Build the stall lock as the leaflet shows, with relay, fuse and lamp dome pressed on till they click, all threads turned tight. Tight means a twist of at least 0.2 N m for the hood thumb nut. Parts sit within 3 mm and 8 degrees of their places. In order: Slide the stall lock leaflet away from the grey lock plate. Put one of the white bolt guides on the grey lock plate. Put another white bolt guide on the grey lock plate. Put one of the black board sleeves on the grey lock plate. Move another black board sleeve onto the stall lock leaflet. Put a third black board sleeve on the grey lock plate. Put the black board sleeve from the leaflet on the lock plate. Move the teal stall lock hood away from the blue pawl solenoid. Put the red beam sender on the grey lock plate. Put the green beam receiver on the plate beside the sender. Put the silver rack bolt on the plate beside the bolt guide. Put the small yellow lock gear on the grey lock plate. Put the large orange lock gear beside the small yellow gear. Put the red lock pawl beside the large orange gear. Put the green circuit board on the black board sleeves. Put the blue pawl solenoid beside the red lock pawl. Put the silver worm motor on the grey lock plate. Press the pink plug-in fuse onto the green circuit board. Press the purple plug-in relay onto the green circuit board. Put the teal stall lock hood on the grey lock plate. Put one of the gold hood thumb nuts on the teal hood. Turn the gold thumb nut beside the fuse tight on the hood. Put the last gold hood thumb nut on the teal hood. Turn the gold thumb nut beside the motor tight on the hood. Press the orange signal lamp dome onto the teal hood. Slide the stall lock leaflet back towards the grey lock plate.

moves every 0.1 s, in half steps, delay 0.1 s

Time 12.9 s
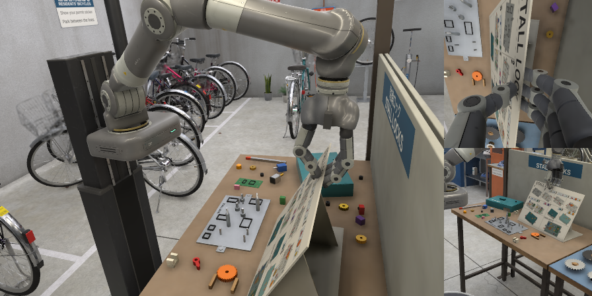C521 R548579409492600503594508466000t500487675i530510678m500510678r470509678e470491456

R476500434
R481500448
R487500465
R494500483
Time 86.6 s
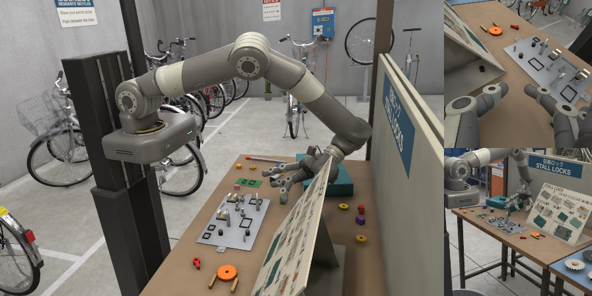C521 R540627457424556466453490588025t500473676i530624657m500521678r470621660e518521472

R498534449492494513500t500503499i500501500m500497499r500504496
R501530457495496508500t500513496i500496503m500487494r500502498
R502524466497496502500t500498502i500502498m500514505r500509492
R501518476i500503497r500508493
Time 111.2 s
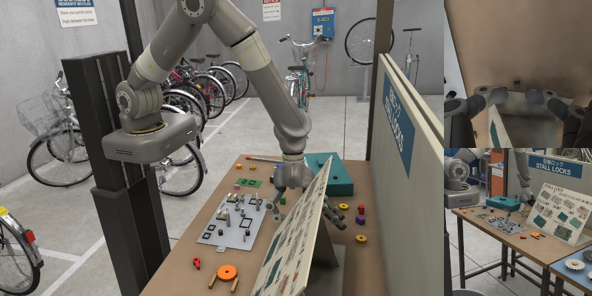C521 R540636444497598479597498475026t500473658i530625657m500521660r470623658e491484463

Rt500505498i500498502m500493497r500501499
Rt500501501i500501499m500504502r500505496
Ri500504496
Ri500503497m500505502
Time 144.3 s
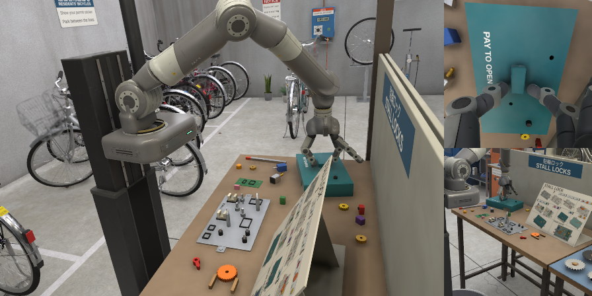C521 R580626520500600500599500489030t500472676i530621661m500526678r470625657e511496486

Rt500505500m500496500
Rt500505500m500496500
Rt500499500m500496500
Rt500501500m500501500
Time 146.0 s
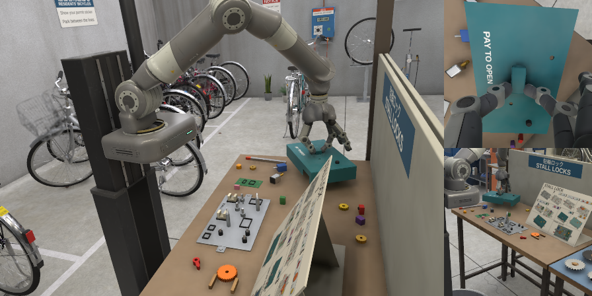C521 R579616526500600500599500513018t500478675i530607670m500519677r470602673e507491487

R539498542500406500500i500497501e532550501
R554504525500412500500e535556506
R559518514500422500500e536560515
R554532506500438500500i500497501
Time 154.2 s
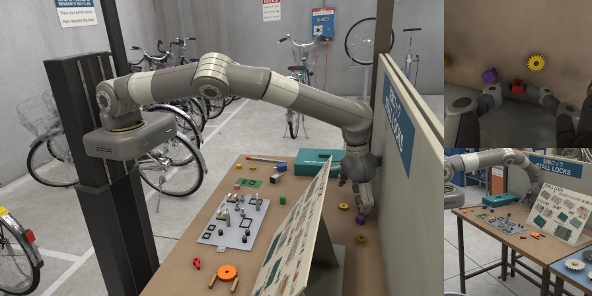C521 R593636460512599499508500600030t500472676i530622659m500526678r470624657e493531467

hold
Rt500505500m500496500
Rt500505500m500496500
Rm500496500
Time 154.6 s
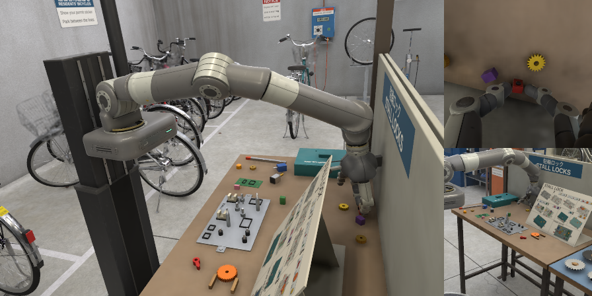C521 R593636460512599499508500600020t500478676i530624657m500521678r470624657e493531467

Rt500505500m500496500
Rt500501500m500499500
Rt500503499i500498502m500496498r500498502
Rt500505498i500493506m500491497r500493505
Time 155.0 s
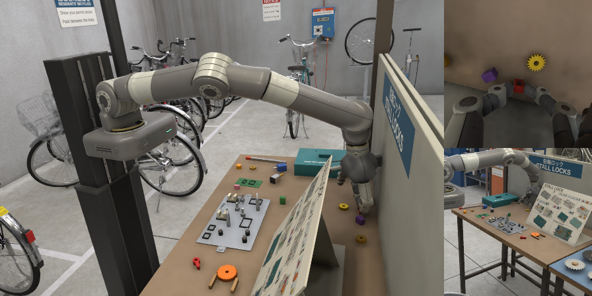C521 R593636460512599499508500600016t500480676i530625657m500519678r470624657e493531467

Rr500493506
Rt500505498i500492506r500492506
R500494500i500492506r500492506
R500472500i500492506r500492506
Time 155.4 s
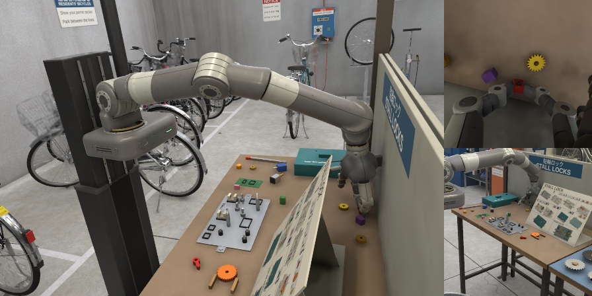C521 R593636460512599499508500600014t500481676i530618663m500518678r470618662e493531467

R497446499t500505498i500492505r500492505
R493418500i500492505r500492505e482452490
R483406499i500492505r500492505
R454420499499502503500i500492505r500492505
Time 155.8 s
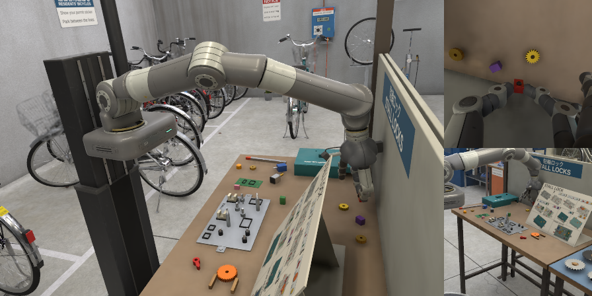C521 R592622460513599499508500600014t500481675i530607670m500518678r470607670e491524465

R421446499499504506500i500492505r500492504
R396472498499504506500i500494503r500492504
R384492497499504506500
R381500496500504507500
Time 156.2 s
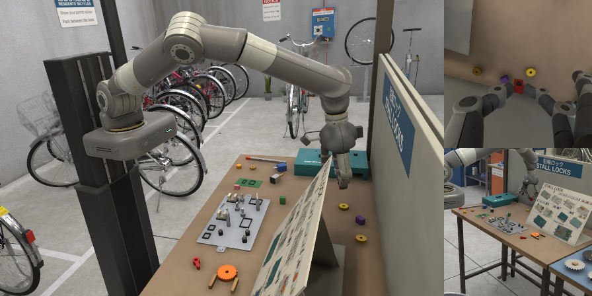C521 R578612460511599497510502599014t500481675i530599675m500518678r470598674e479506460

R382502498500504507500i500497501r500498501e432442480
R382502498498504508500e434444486
R382502498498504508500e435446495
R382500498500504507500e435448499
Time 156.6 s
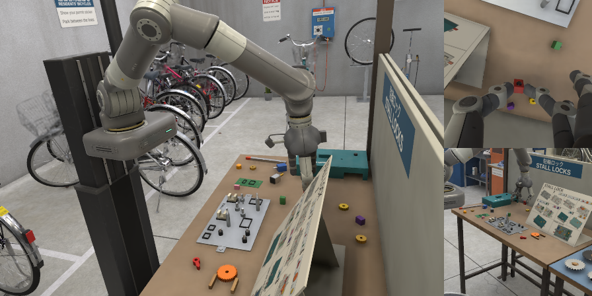C521 R548612459506600495513504599014t500481675i530595676m500518678r470595676e463491456

R382502498500504507500e436452504
R382502498498506508500e439454509
R382502498498506508500
R384500497500504507500
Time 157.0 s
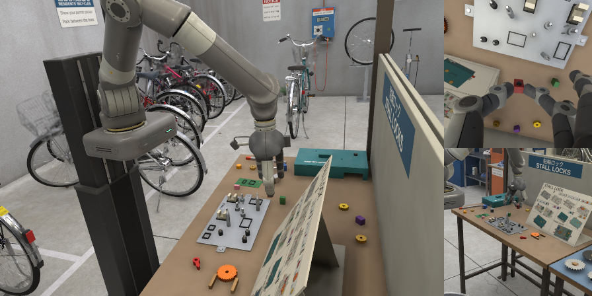C521 R522613458502600493517507598014t500481675i530595676m500518678r470595676e449480457

R384500497500504507500
R384500497497504507500
R386504497497504507500
R395520496500504507500
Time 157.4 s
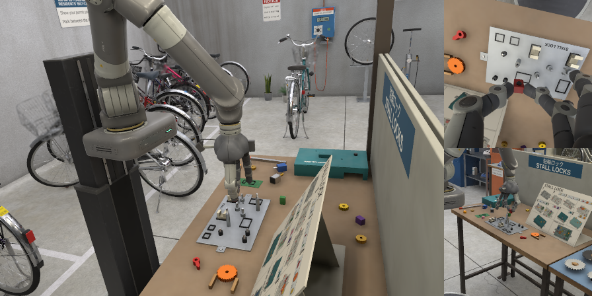C521 R496613457498600491519509598014t500481675i530595676m500518678r470595676e435470462

R410540497e482498495
R444562498500502504500e514520474
R477574501e542540461
R497568499
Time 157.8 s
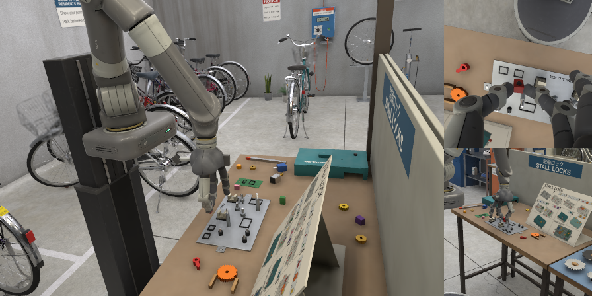C521 R479623457494599492521509597014t500481675i530595676m500518678r470595676e432469462

R502552499
R500526500
hold
hold
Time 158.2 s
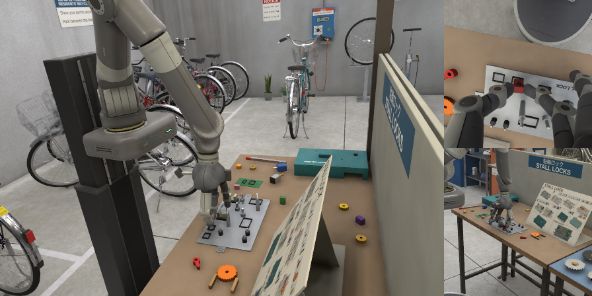C521 R479633457494599492521509597014t500481675i530595676m500518678r470595676e440476456

R501500502
hold
R499500498498504501500
R498498494496514500500
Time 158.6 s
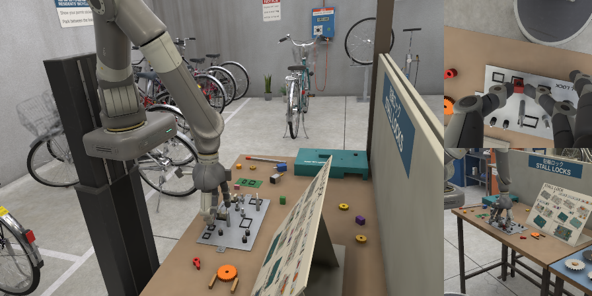C521 R480633457494599491522510597014t500481675i530595676m500518678r470595676e440476457

R501498494494516502500
hold
hold
hold
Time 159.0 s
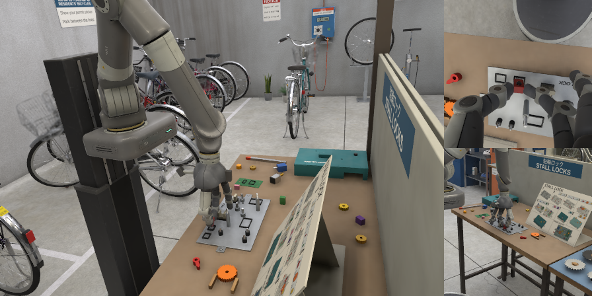C521 R480632456492599489529513595014t500481675i530595676m500518678r470595676e442475458

R499500498503498498500
R499500498507496496500
hold
R498502501
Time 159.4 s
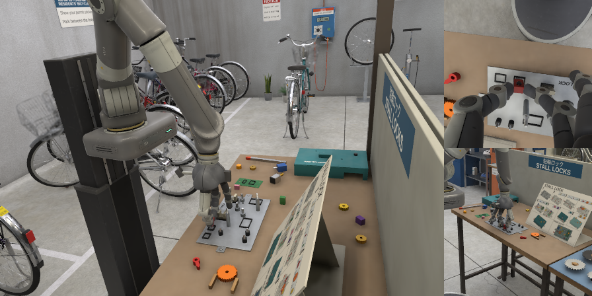C521 R479632455494599492528510596014t500481675i530595676m500518678r470595676e440475457

R501504502
R500504500
R502502499
R503502501
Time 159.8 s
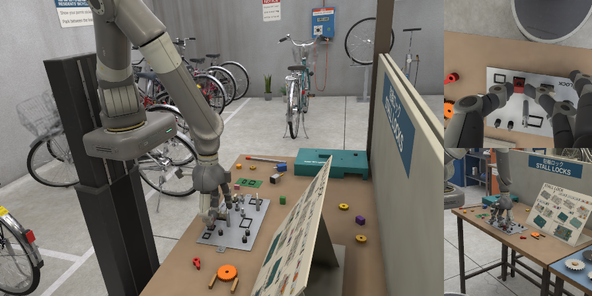C521 R479633456494599492528509596014t500481675i530595676m500518678r470595676e440476456

R504502502501500497500
R501502502501500494500
R496502498504498488500
R493504497505498482500
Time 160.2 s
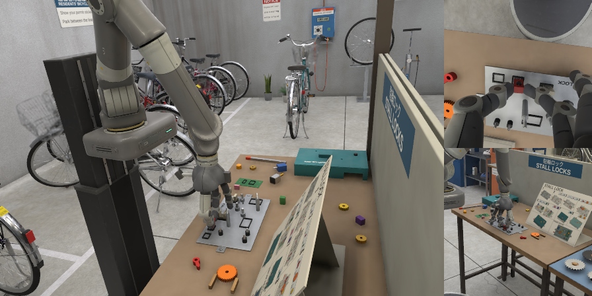C521 R480634456496600492528509596014t500481675i530595676m500518678r470595676e440476456

R492504495505500482500
R492504498506500484500
R494504499506498487500
R494502499503500491500
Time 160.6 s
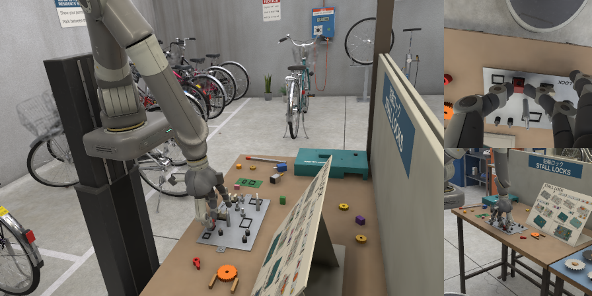C521 R479635455510600497528500596014t500481675i530595676m500518678r470595676e434475455

R497500499501500494500
hold
hold
Rt500503499m500493498
Rt500501499m500498499
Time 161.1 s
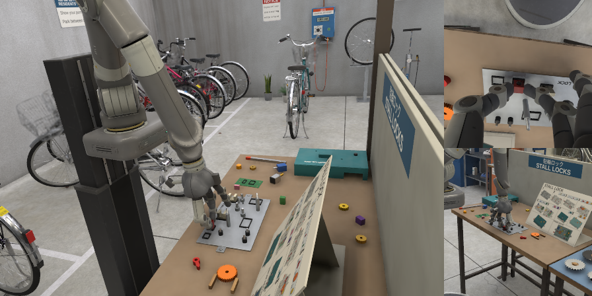C521 R478635455513599498527498596014t500481675i530595676m500518678r470595676e433474455

Rt500499500m500501500
Rt500498500m500502500
Rt500497500m500503500
Rt500495500m500504500
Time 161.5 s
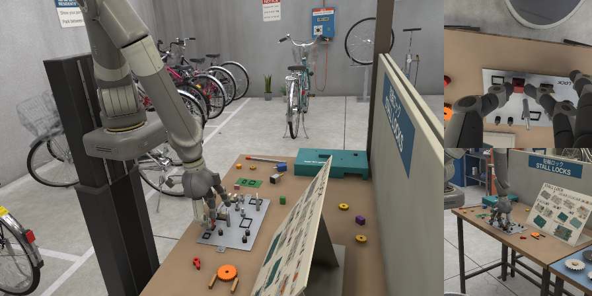C521 R478635455513599498527498596017t500480676i530595676m500520678r470595676e433474455

Rt500494500i500514492m500505500r500514492
Rt500495500i500517491r500520489
Rt500496500i500517490r500522486
Ri500515490r500517488
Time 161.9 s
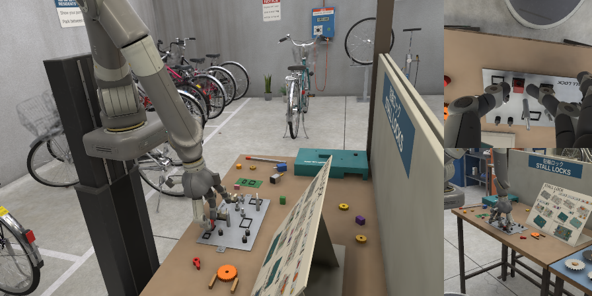C521 R478635455513599498527498596028t500474676i530608669m500525678r470610668e433474455

Ri500513490r500511491
R500498500i500510492
R500496500i500506495r500503497
R500492500
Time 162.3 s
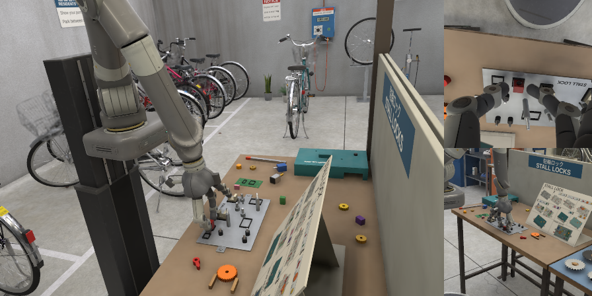C521 R478635455513599498527498596030t500472676i530622659m500525678r470623658e433474455

R500482500r500501499
R500460500
R502442503500504500500
R515440509500526500500
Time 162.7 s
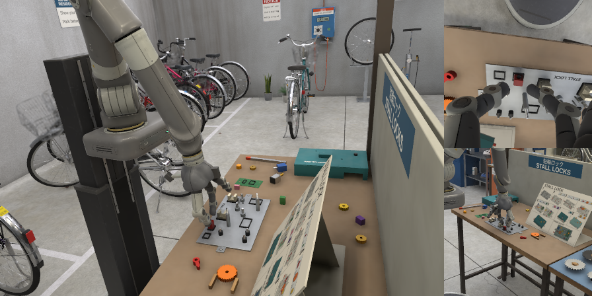C521 R478628455513599498528498596030t500472676i530624657m500525678r470624657e428471457

R534450516503550501500
R547470522504566502500
R551490524504576502500e552496526
R554500525504582502500
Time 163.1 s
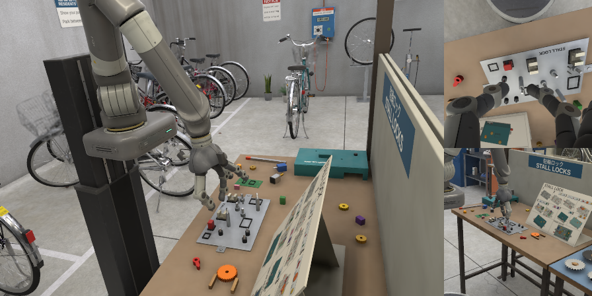C521 R486619459510599495563498577030t500472676i530624657m500525678r470624657e427465466

R557500525504586500500
R561498527504592500500
R565498530504596500500
R566500531503598498500
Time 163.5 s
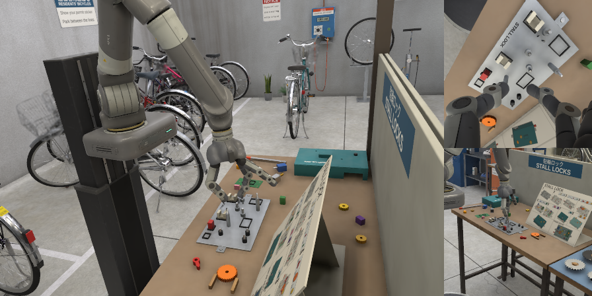C521 R499619465505600492598496519030t500472676i530624657m500525678r470624657e441466471

R565500530503600498500
R565500530504600495500e552516521
R566500529504600495500e549516521
R566500529502600496500e549516528
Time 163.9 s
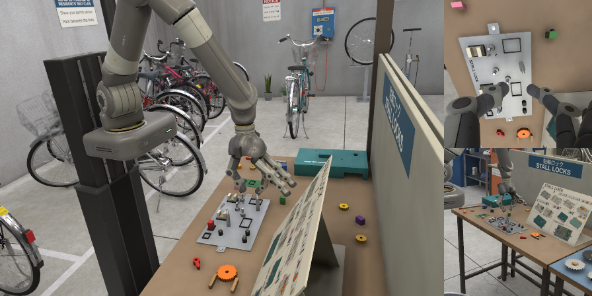C521 R513619472501600493584495446030t500472676i530624657m500525678r470624657e453469477

R565500530500598496500e548516533
R565500530498598494500
R565500530498600494500
R562506529500596496500
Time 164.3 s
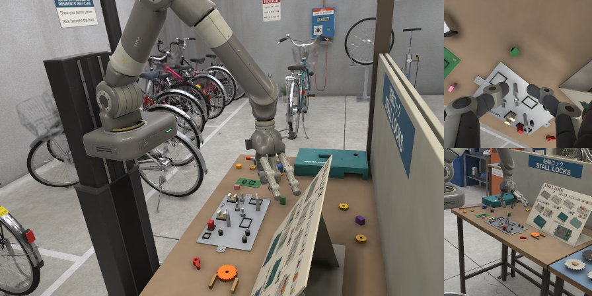C521 R527619478499600493522494403030t500472676i530624657m500525678r470624657e464473484

R555522526500584496500
R542538518498564497500
R520548509498532497500
R504542502
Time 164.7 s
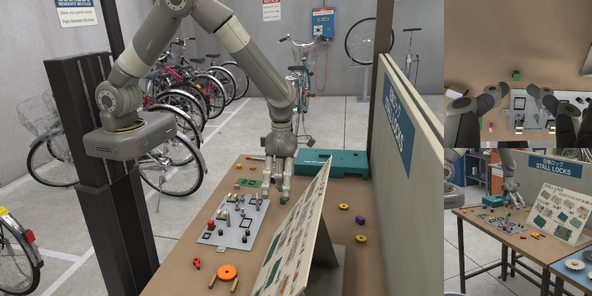C521 R538625483497600494466493406030t500472676i530624657m500525678r470624657e476479492

R497522499
hold
hold
hold
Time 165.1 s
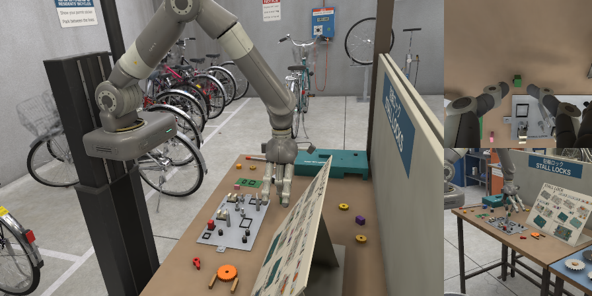C521 R538629483498600493466493406030t500472676i530624657m500525678r470624657e479483492

R499510498
R499522498500498500500
R500526500
R500524500500498500500
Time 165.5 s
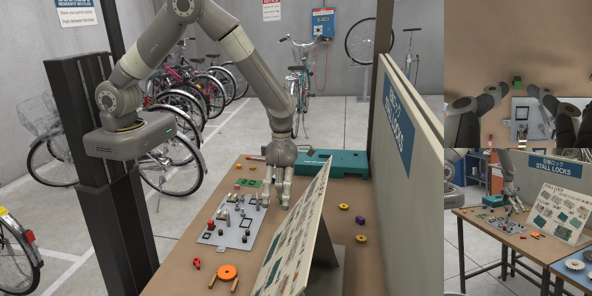C521 R538633483498600493467493406030t500472676i530624657m500525678r470624657e480484492

R498522501
R500518500e509512492
R502510499
hold
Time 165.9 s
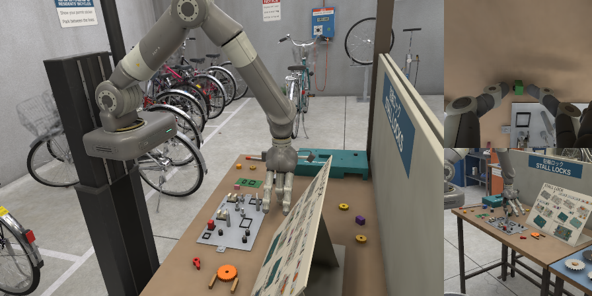C521 R538637483498600493467493406030t500472676i530624657m500525678r470624657e483487491

hold
hold
Rt500504500m500495500
hold
Rt500504500m500495500
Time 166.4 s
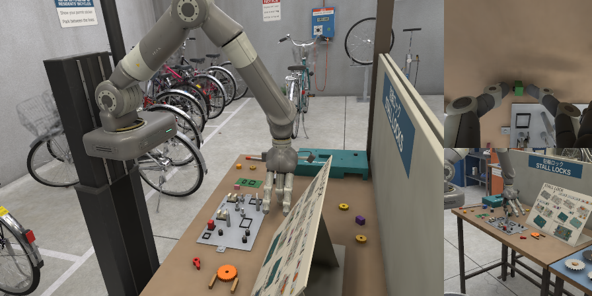C521 R538637483498600493467493406027t500474676i530624657m500523678r470624657e483487491

Rt500504500m500495500
Rt500504500m500495500
Rt500504500m500495500
Rt500504500m500495500
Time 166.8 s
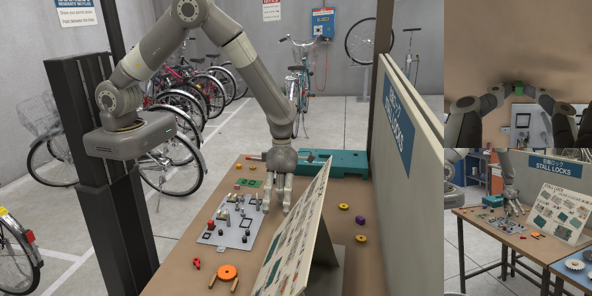C521 R538637483498600493467493406017t500478676i530624657m500518678r470624657e483487491

Rt500501500m500497499
Rt500503499i500496504m500493497r500496503
Rt500505498i500493506m500491496r500493506
Ri500493506r500492506
Rt500506498i500492506m500491497r500492506
